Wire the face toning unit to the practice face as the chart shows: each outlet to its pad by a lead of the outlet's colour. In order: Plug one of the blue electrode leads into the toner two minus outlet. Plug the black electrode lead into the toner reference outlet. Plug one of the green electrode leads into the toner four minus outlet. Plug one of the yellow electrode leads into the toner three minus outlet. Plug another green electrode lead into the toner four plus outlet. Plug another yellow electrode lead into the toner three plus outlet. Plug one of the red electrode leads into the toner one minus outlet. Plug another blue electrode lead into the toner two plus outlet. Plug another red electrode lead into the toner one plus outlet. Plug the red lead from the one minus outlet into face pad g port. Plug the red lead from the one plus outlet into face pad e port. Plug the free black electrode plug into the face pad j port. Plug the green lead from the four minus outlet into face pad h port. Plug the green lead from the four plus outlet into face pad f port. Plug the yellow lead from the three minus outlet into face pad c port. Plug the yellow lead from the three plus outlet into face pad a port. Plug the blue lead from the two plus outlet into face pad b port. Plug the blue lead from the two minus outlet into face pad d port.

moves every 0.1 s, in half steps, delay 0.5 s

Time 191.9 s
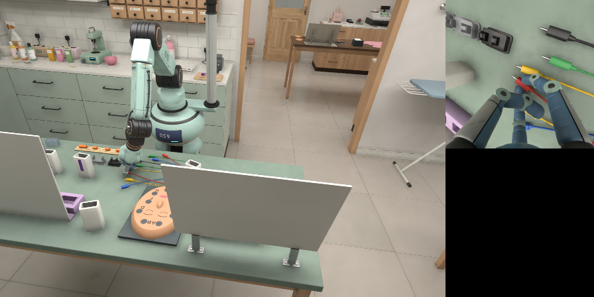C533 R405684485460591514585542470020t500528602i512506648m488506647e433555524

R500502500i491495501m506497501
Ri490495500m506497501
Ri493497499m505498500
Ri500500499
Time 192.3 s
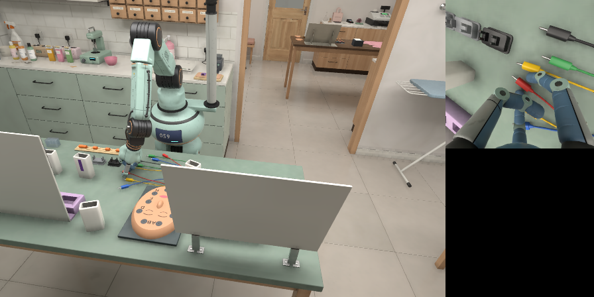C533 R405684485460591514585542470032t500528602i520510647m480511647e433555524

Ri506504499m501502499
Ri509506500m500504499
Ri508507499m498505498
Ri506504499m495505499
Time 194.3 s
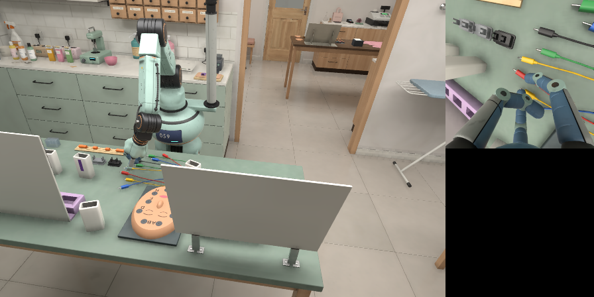C533 R413672481452585519580552469031t500528603i517509647m482515647e438552526

R497514504
R498510502
hold
hold
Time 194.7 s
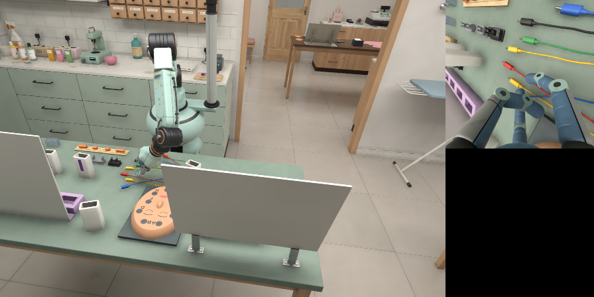C533 R423677477441577526570564469029t500528602i517510647m483510647e448562518

hold
R496508501500482500500
R494516501500466500500
R489522502500474500500
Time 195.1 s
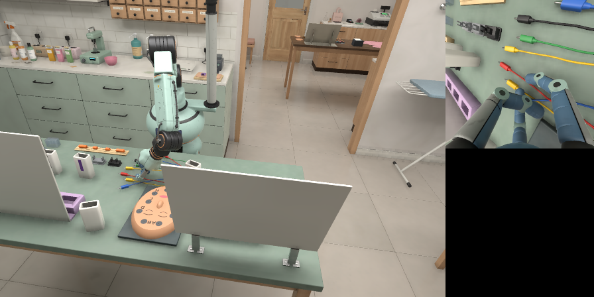C533 R423679477441577526570564469028t500528602i517510647m483510647e449565517

R483522505
R470516506
R462506508
R457502512
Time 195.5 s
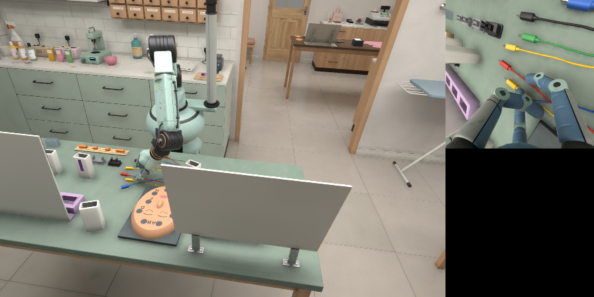C533 R422681477439577521573564476028t500528603i517510647m483510647e449564517

R457502512
R470504508
R483508505i502502500m499501501
R491506502i503503500m498502501
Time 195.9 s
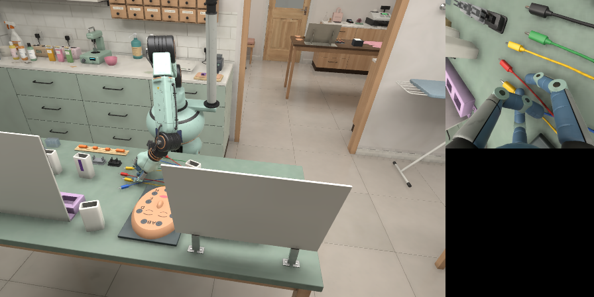C533 R417684478438577516574564481027t500528602i516509647m484509646e448564517

Ri504505501m497504502
Ri505507503m496507503
Ri506507504m494508503
Ri490497501m508499502
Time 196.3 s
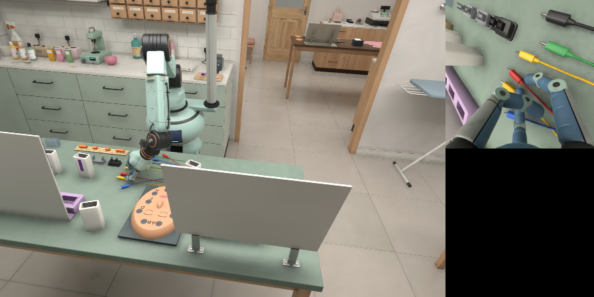C533 R410685480438577516575564481026t500528603i516508646m484508646e443563517

Ri484491493m518491490
Ri485492492
Ri490494493m513493490
Ri490498495m509499495
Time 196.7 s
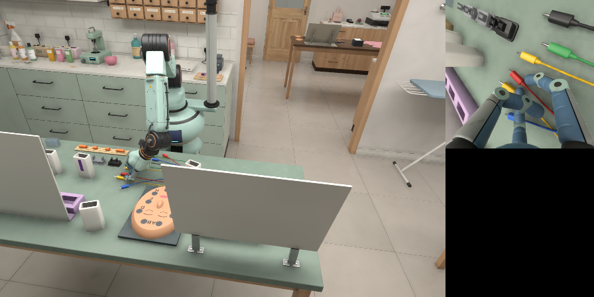C533 R409685480438577516575564481026t500528603i516509645m485508646e443563517

Ri490500496m508501496
Rt500500499
Rt500500498
Ri491499496m509499496
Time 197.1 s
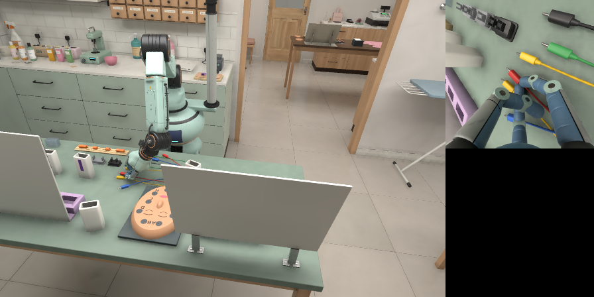C533 R409685480438577516575564481013t500528603i508502643m494502642e443564517

hold
hold
R509478498498500498500
R519450496497500493500
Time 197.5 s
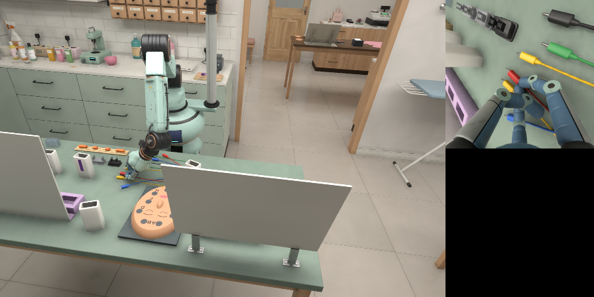C533 R409685480438577516574564481013t500528602i507503643m493503642e443564517

R534426493496500481500
R547414491494500468500
R564406487492500460500
R579410483491500455500
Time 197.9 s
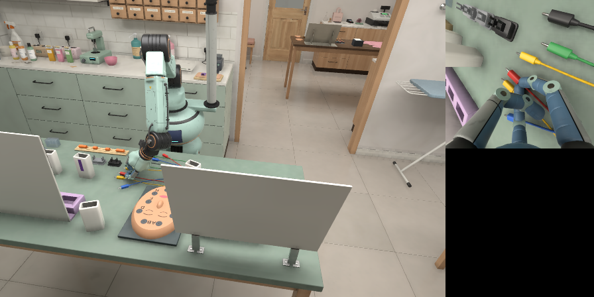C533 R409685480438577516575564481012t500528601i507503643m493503643e443564517

R590420478489500455500
R597426473489500453500
R598432469492500451500
R599436465492500451500
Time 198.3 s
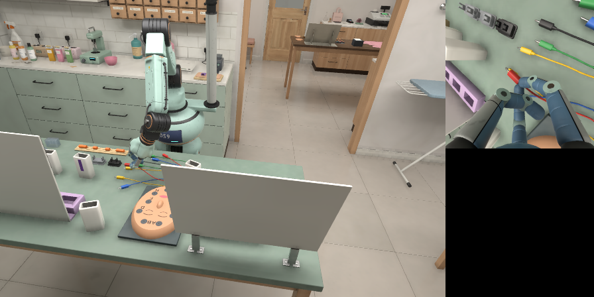C533 R418668478452587512584549479012t500528601i507503643m493503643e442551527

R600442461489500453500
R603446458489500453500
R606456452490500451500
R605468444488500451500
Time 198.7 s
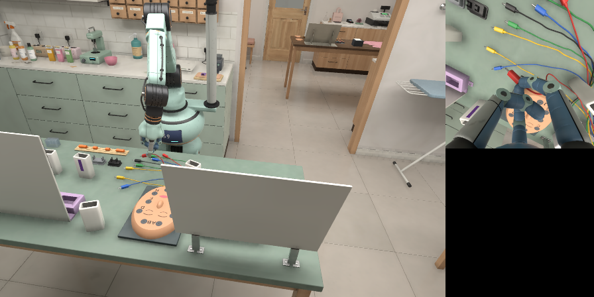C533 R439651473483598504596517476012t500528601i507503643m493503643e442540540

R599492435488500451500
R582518429488498451500
R520552433490498451500
R455574442490500451500
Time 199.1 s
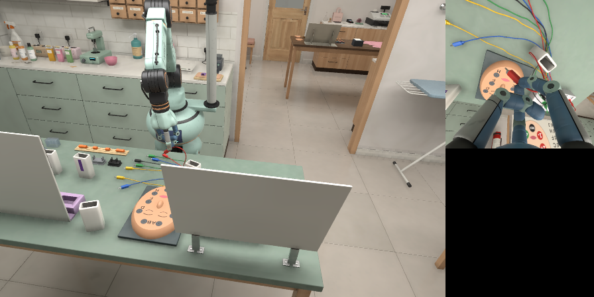C533 R458640465512599497596487476012t500528601i507503643m493503643e442537543

R419582457487502452500
R410582471487502454500
R430570484490500467500
R457554489494500480500
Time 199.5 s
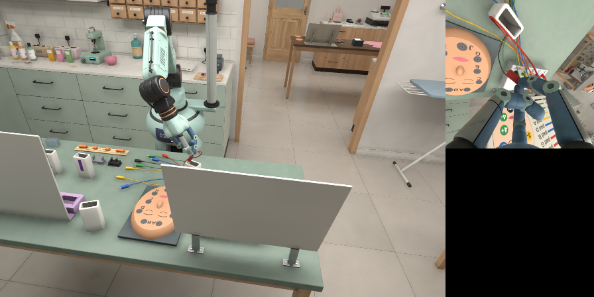C533 R481639450549586489584450480012t500528601i507503643m493503643e443543536

R480540496
R492528498499502496500
R498516500
R500510500
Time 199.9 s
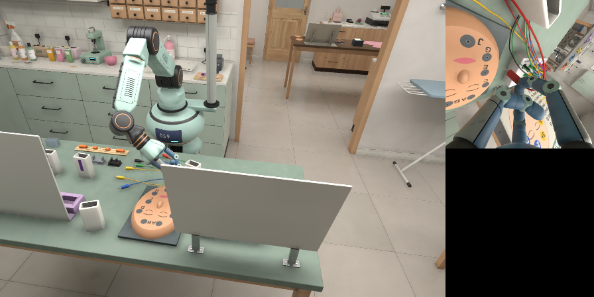C533 R467653442572567483566426484012t500528601i507503643m493503643e430558521

R500506500
hold
hold
hold
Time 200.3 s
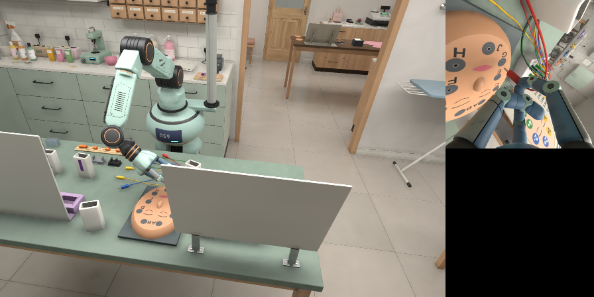C533 R462663440578560481558420486012t500528601i507503643m493503643e425566516

R499506506499500494500
R500510510498500487500
R506514501
R510514492
R513514488
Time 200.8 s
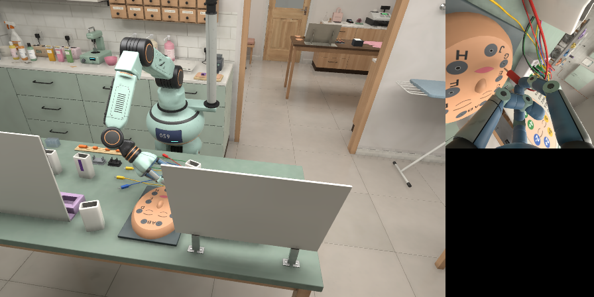C533 R462664440578560481558420486012t500528601i507503643m493503643e425567516

R510512490
R505508495
R500506498498500500500
R496506501
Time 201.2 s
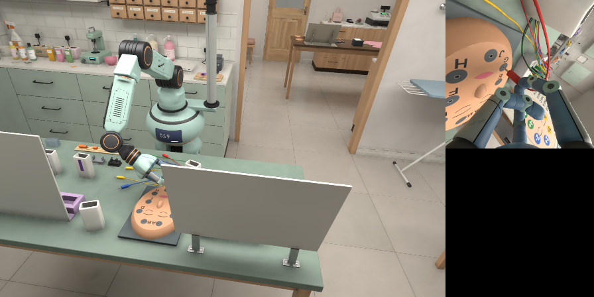C533 R462666441581555480554417487012t500528601i507503643m493503643e423570515

R493504505t500500501
hold
Rt500500502m509497495
hold
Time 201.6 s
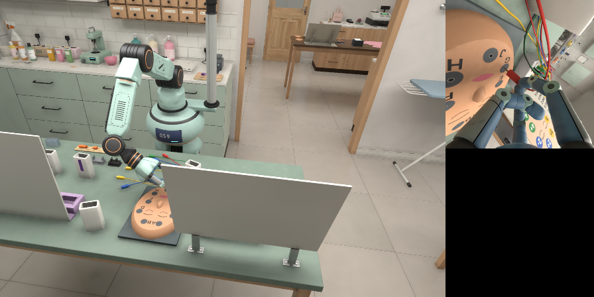C533 R464668439581555481554417487012t500528601i507503643m493503643e424572513

hold
R498508502
R497514504
R495520503
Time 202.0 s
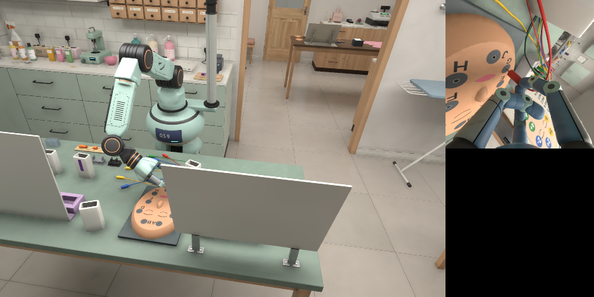C533 R463668440581555480553416488013t500528601i507504644m493504644e424572513

R495524503
R495524505
R495524503t500500499i492493495m509493494
R502520498i491491494m509490494
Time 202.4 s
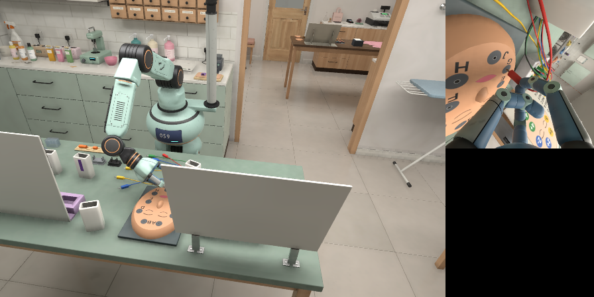C533 R463669440581555480553416488014t500528603i507505644m493505644e424572513

R507510493
R509498496
R509488498t500500501
R506490499i491496495m509494495
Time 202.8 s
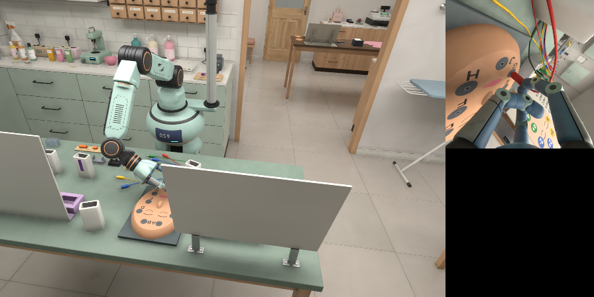C533 R462672441582554480553416488018t500528603i507509645m493509645e423574512

hold
hold
Rt500500498i509505501m492505501
Rt500500499i509505499m491505499
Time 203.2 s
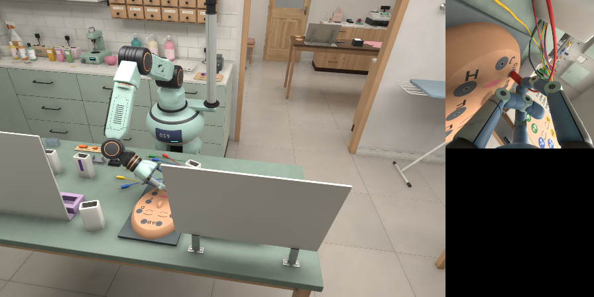C533 R462671440582554480553416488014t500528602i507505644m493505644e423575512

Ri509505499
Rt500500501i508505502m491506502
Ri503503503m497503503
Ri500502503
Ri497500502m502500502
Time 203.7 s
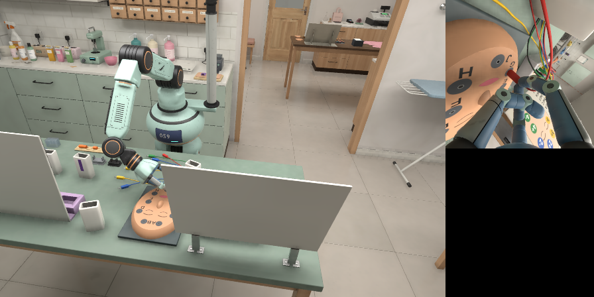C533 R463670440581555480554416487012t500528602i508502643m493502643e424573513

hold
hold
hold
R484486507504500503500
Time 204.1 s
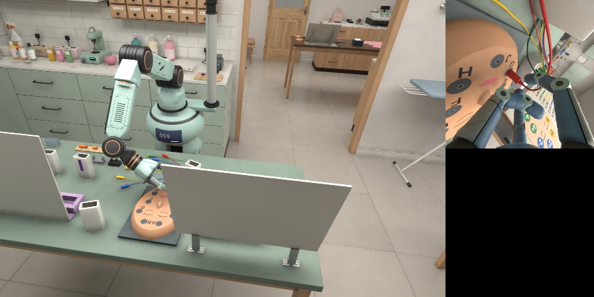C533 R463670440581555480553416487029t500528602i518508644m483509644e424573513

R467472520506502509500
R461468541510504522500
R466474558517508536500
R478482569522508543500
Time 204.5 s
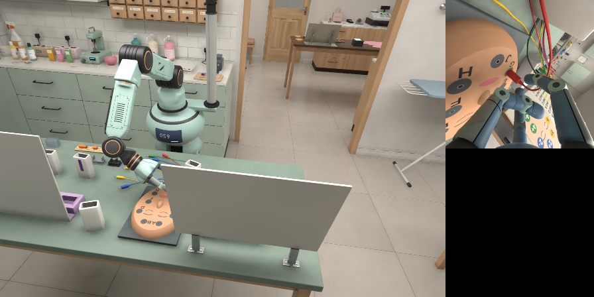C533 R463670440581555480553416487026t500528602i515509646m485509646e424573513

R487490573523508548500
R493498574525510550500
R497502575525510550500
R500504578525510550500
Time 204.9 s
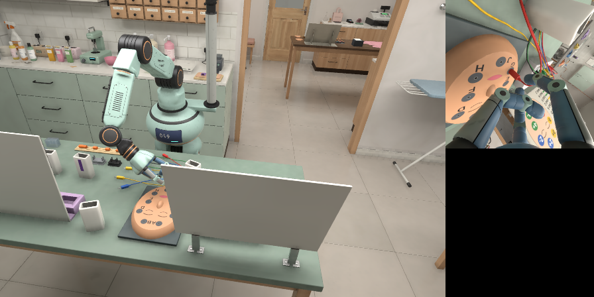C533 R456665447574565482562424481026t500528602i515508646m485509646e423565517

R503506576525510550500
R503508574525510550500
R503510574525510550500
R504512572523508550500
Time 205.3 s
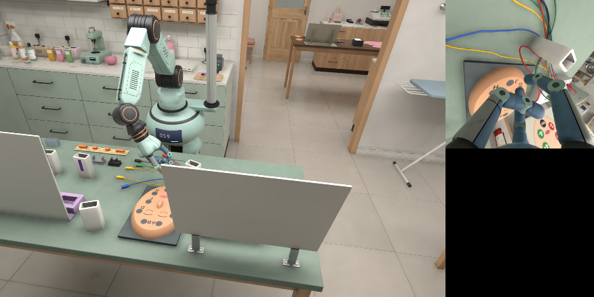C533 R453664463546588491581454465026t500528602i515508646m485509646e430549529

R505516575525510550500
R506518573525510550500
R504522572525510550500
R502526572523510550500
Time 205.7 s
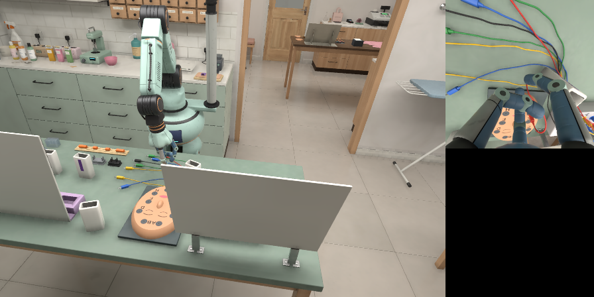C533 R452666480512599505588491453026t500528602i515508646m485509646e439542537

R502530568523510548500
R499532555519508537500
R496534542513506525500
R495528525507502514500
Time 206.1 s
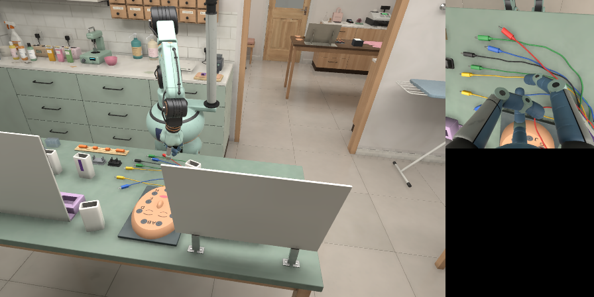C533 R452669496478595522581530449026t500528602i515508646m485509646e448542537

R495522513503500507500
R496514507
R497508504
R498504500
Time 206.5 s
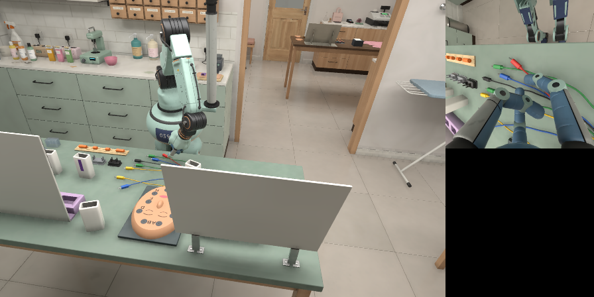C533 R451675510453580538563560451026t500528602i515508646m485509646e459551530

R500502500
hold
hold
R492504498500502500500
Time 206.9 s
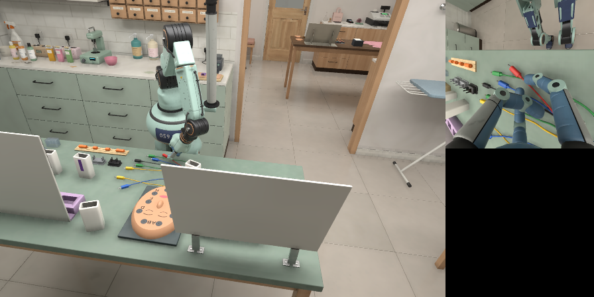C533 R450679513450577540560564452026t500528602i515508646m485509646e462555527

R482510500500504500500
R481516504
R483518511
R487520512
R488520510
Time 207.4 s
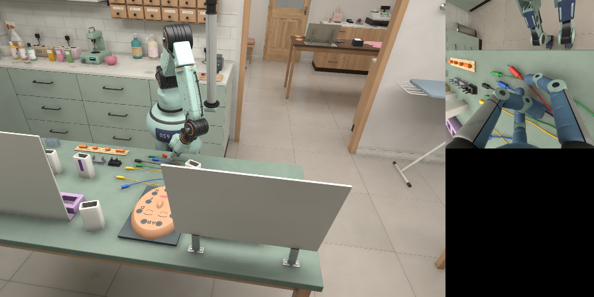C533 R450680513450577540560564452026t500528602i515508646m485509646e462556526

R493512507
Ri501502501m499502501
R498504502i502505502m498505502
Ri504507503m498507503
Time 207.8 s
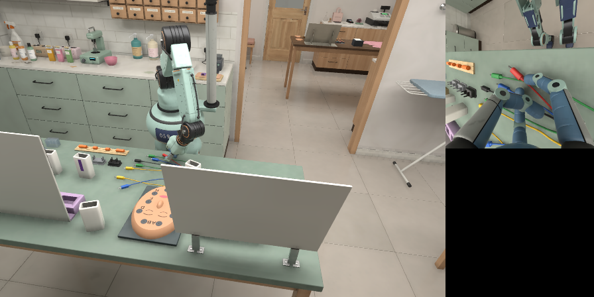C533 R447683514450577541559564451026t500528602i515508646m485509646e460557525

Ri492499501m509499501
Ri482493491m518493491
Ri483493491m516494491
R500502500i489496493m510498494
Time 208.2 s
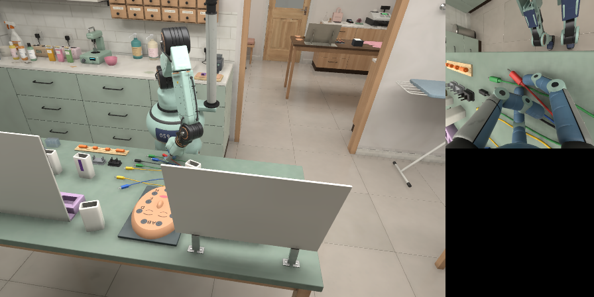C533 R445685516450577541559564451023t500528602i514506645m486506645e460558524

Ri490500496
Ri491501496m510501496
hold
hold
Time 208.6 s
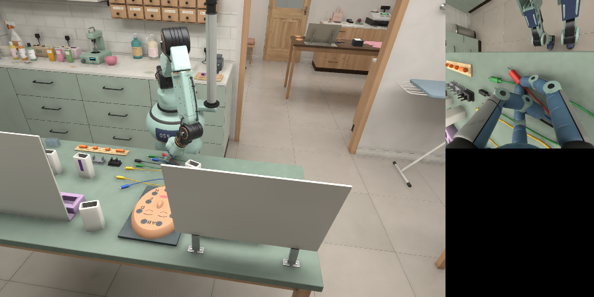C533 R445685516450577540559564451015t500528602i508503645m492504645e460558524

hold
hold
hold
R507474495500500498500
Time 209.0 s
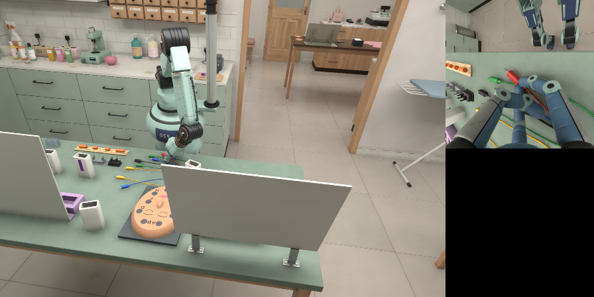C533 R445685516450577541559564451014t500528602i508503644m491504645e460558524

R517444487497498493500
R533420480493496482500
R546406473489494473500
R563402464486492469500
R578408457485490464500
